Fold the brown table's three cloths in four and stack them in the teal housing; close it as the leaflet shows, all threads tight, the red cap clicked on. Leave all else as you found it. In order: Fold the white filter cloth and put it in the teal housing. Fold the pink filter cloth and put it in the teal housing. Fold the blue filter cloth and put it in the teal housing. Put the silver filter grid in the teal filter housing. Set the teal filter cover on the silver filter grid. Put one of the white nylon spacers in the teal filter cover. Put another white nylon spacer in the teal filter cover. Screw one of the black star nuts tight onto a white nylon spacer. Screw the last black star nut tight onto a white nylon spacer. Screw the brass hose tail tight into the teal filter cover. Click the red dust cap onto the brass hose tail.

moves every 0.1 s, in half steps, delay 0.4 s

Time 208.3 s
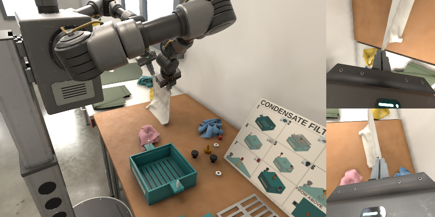C529 R507604488505580560586466538002e535511406 L485604540531594514414534462002e420511565

R538536515e509548489 L537536517
R538536515e505540496 L537536517
R539536516e501532506 L538536518
R538536518e500532507 L539536516
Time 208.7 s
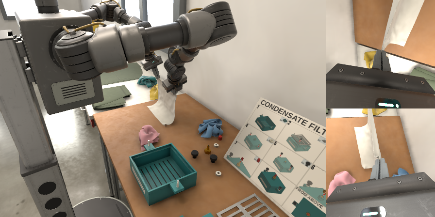C529 R515612491505580560586466538002e538519405 L492612543531594514414534463002e425518564

R538536518e498526511 L539536516
R538536515 L539534516
R538536515 L538534518
R538536515 L538536518
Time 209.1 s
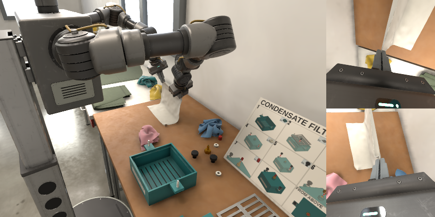C529 R523619495505580560586466538002e539528404 L500619547531594514414534462002e430524562

R541534518e497542505 L538536518
R539536516e497550501 L539536516
R539536516 L538534515
R536532514 L536532514
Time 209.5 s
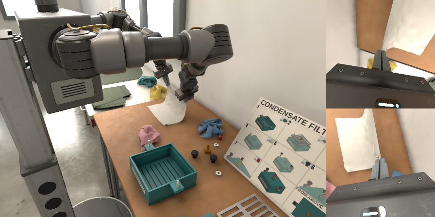C529 R531627498505580560586466538002e538533406 L508627550531594514414534462002e435530559

R532526514 L532528514
R524524511 L526522512
R518516509 L518516509
R509508504 L509508504
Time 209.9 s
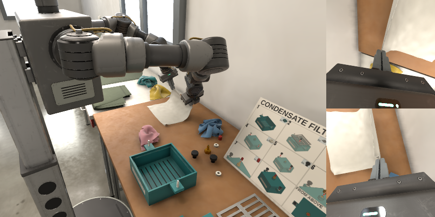C529 R539634502505580560586466538002e537542408 L516634554531594514414534463002e441537554

hold
hold
hold
hold
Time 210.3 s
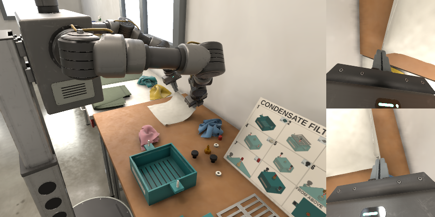C529 R543638504505580560586466538002e536547411 L521638556531594514414534463002e445542549

hold
hold
L499500502
hold
hold
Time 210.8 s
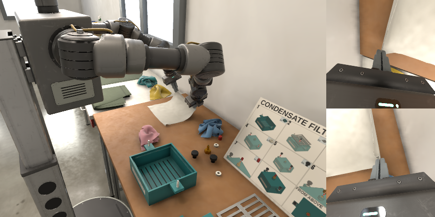C529 R543638504505580560586466538002e536547411 L521638556531594514414534463002e445542549

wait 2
R493494496501500503500 L492494497e499488504
R484488492499500504500 L484486492
R476480486498500506500 L473478487
R468478483496500507500 L465478484500498500500
R460482481496500507500 L459482482
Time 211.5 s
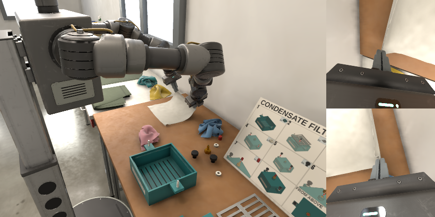C529 R543638504505580560586466538002e536547411 L520638556531594514414534463002e445542549

R457490481497500508500 L457488481
R456498480496500509500 L454496482
R457500479496500509500 L454502479
R456504480497500508500 L456506480
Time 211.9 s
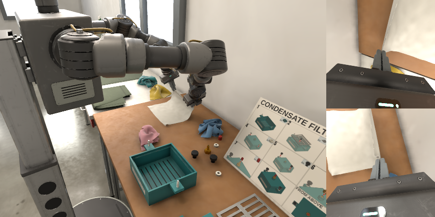C529 R539635501502581559587469539002e537544408 L516635554531594514414534462002e442538553

R456508480497500508500 L456508480
R456514480494500508500 L457512481e480502516
R459518482496500507500 L459518482e483500515
R459522482496500507500 L461522484
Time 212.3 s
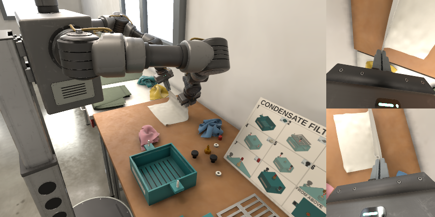C529 R530634498497582557589475539002e538542406 L507634550531594515414535462002e436536558

R462524482497500508500 L462526482
R463526483497500508500 L462528482
R463528483497500508500 L462528482
R465528484497500505500 L464528486
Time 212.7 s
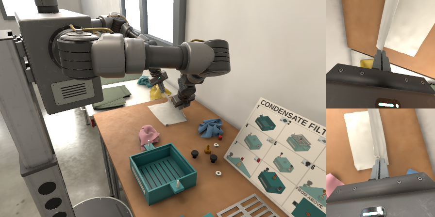C529 R522636494493583555590481540002e538544405 L498636546531594514414535462002e432536561

R465530484497500505500 L464530486
R464532486497500505500 L467532485
R467532485499500504500 L468532486
R470532487499500504500e494522506 L470532487
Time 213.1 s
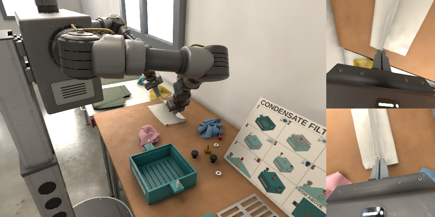C529 R514642490489584554591486540002e538548404 L491642543531594514414534462002e429539563

R474528488e495518504 L474528488
R479522491499500502500 L479524491
R486518493 L486518493
R492510497
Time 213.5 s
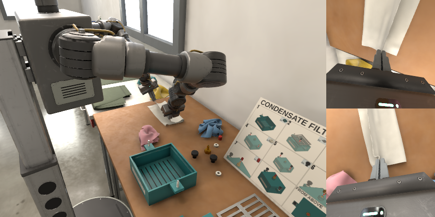C529 R507648487487584552591490540002e537553404 L484648540531594514414534462002e427544564

hold
L500500500
hold
hold
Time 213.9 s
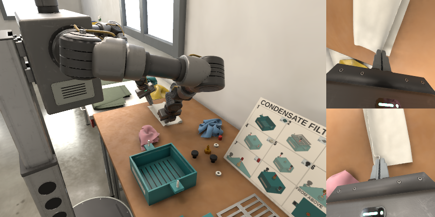C529 R503653486485584552591491540002e536556404 L480653538531594514414534462002e425548564

R499500497499500502531 L499500502500500500531
hold
hold
hold
R499500502
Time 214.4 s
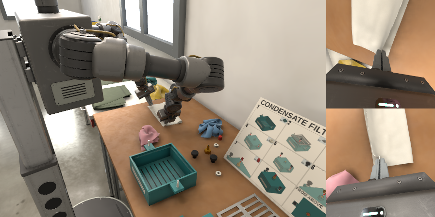C529 R503653486485584552591491540002e536557404 L479653538531594514414534462002e425548564

hold
hold
hold
R501488498 L501488498e506486499
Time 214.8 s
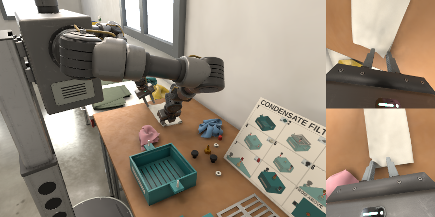C529 R503653485485584552591492540033e536557404 L479653538531594514414534462033e425548565

R502476497 L500476500499500502503
R506462494498500499503 L501464503
R510456492494502498504 L501462506497500505504
R514456493486508500500 L503466507494500513500
R518458495477512502500 L503474509490500522500
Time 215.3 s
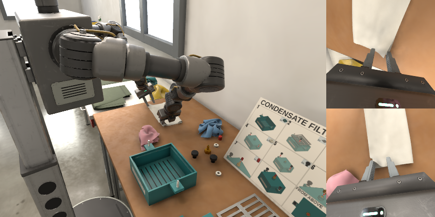C529 R503652485485584552591492540033e536556404 L480652538531594514414534462033e425548565

R521460494473514501500 L502476511487500527500
R523458491473514501500 L501476513487500527500
R521458490473514501500 L501476510489500524500
R519460493476512501503 L502476508490500522503
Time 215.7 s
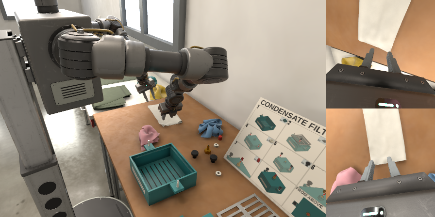C529 R505644484487587547593494537037e538549404 L480645539525596511412528461037e425542565

R516470494481510500500 L500482507492502519500
R511480495487508501500 L501488506496502514500
R505490496492504502500 L501494503497500508500
hold
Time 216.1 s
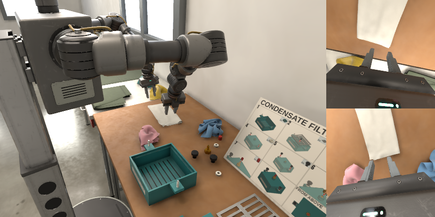C529 R510635482490595530596502528037e536536413 L480640541506600502409507459037e430536562

L500498500
hold
hold
hold
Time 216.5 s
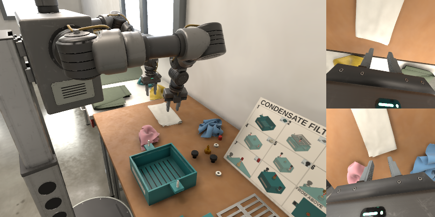C529 R511632481490597524597504524040e535533415 L480638542500600499409499460040e433535561

hold
R502502501500508500500
R501506503499516502500
R499510504495524504500
R500514507495530504500
R500514507495536504500
R501514506494536506500
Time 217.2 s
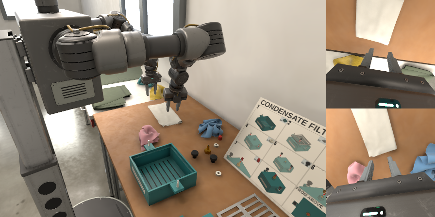C529 R511632481490597524597504523040e535533415 L480638542500600499409499460040e433534561

R501514506494536506500
R501516506494536506500
R500514507495536504500e492514516
R501514506493536503500e490508519
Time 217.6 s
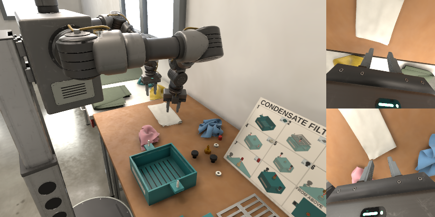C529 R511634483492597523600507503040e534536417 L480638542500600499409499460040e433534561

R499514504493534503500
R498516506494536506500
R501516506494536506500
R501514506495536504500
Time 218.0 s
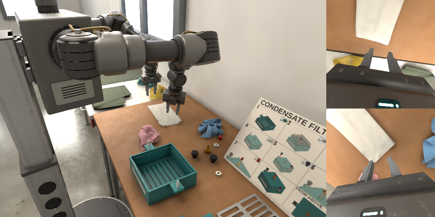C529 R511637484494598520597511477040e533539419 L480638542500600499409499460040e433535561

R500514507495534504500
R500514507495536504500
R501514506494536506500
R499514504494536506500
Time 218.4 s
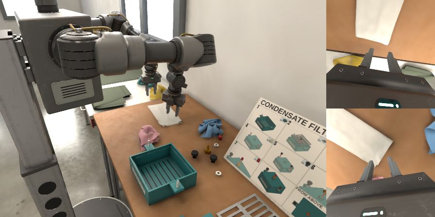C529 R512640485495598517588512454040e531542422 L480638542500600499409499460040e433534561

R498514506495536504500
R498514506495534504500
R501514506495532504500
R501510506495530504500
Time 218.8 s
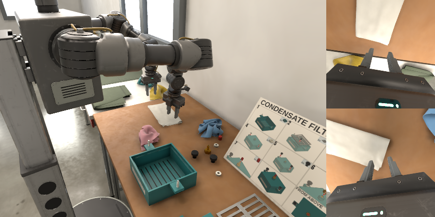C529 R512644486496599514571513431040e529547425 L480638542500600499409499460040e433534561

R501510503495524504500
R499508502496516502500
hold
R500500500500504500500
